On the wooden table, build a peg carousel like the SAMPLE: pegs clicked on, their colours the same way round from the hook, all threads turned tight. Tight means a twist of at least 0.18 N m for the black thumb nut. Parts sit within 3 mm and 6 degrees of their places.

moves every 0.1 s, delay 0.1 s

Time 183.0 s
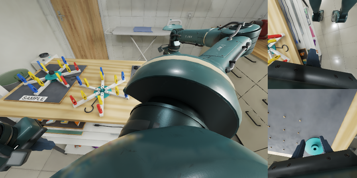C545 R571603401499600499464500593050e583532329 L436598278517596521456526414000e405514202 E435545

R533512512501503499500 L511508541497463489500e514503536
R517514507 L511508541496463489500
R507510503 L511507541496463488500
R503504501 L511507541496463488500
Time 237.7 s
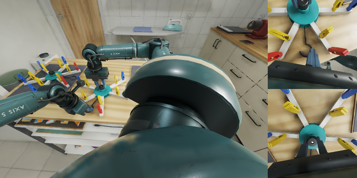C545 R457608357501600501599500486029e531551357 L449615322524592531580500440000e424534237 E435545

R498500498499554501500
R498500498499543501500
R498500499499522501500
hold
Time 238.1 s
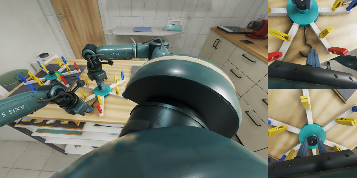C545 R457608356501600501570500428030e531552357 L449615322524592531580500440000e424534237 E435545

hold
R499500500500500500514
hold
hold
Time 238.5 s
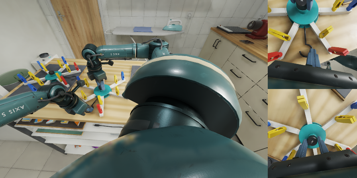C545 R456608356501600500568500427044e531552357 L449615322524592531580500440000e424534237 E435545

hold
R500498500
R500489500 L500500499
R502478501500501501516 L500497498
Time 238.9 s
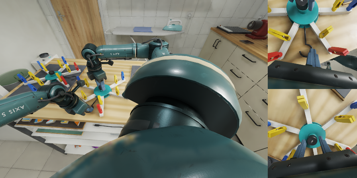C545 R456606356500600500568500427044e531552357 L449615321524592531580500440000e424534237 E435545

R514471502500502501500 L499492495500502501500
R528469502499504500500 L497488489501505502540
R543475503499506499500 L493487474501512505540
R552484504500508500500 L489488459501518508540
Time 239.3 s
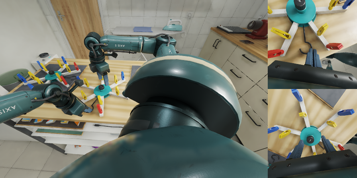C545 R464595357499600500565500424060e537548357 L448612318523592531576502435006e422531235 E435545

R557488504500508500500 L486488450500517508539
R556488504500508500500 L486487448499512506500
R556487504500508499500e551479472 L485487448498508505500
R556488504499508499500e549482467 L485488448497507504500
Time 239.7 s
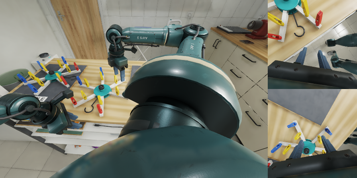C545 R491589358500600501554501416060e565536346 L442606294519595526559510420047e412516218 E435545

R556488505499508500500e545484463 L485488448497505504500
R556488505500509500500e542485459 L486488448496503503500
R556488504500509499500e537488458 L486488448496502503500
R555488505500508499500e532491458 L485488448496501502500
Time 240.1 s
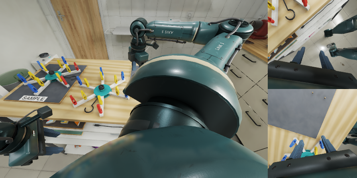C545 R515583360499600500543500410060e583529328 L435600272515597521554510416050e408507200 E435545

R555488505500508499500e528494458 L485487448496499502500
R552488504500507500500 L485488448495497502500
R541491503500506500500 L485488448495495502500
R529494503500504499500 L485488448495494502500
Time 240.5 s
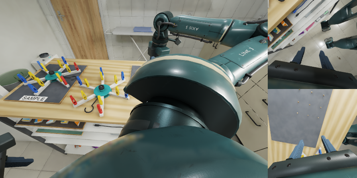C545 R535579361499600500534500406060e592528315 L430596253512598517556507417050e407502185 E435545

R515497502500502499500 L485488448495492501500e505499445
L485487448495490501500e503513438
L485487448495488501500e504525435
L485488448494486501500e509527437
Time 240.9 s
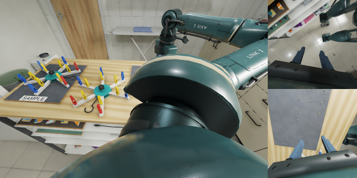C545 R540578362500600500531500405060e594527309 L423589228508599512567503426050e410504154 E435545

R500500500 L485488447494485501500e514532439
L485487448495486501500e519537442
L485488448495491502500
L485488448495496502500
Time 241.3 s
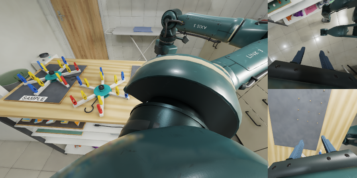C545 R540578362500600500531500405060e594527309 L417584209505600507579501438050e415515134 E435545

L485487449496499502500e530537459
L486488452496500502500
L489491461496500502500
L492494473
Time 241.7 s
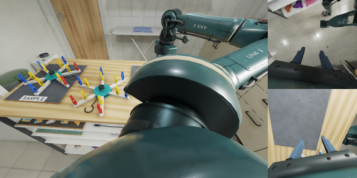C545 R540578362500600500531500405060e594527309 L411579189501600502580501439050e427531116 E435545

L495497486
L498499495
hold
hold
hold
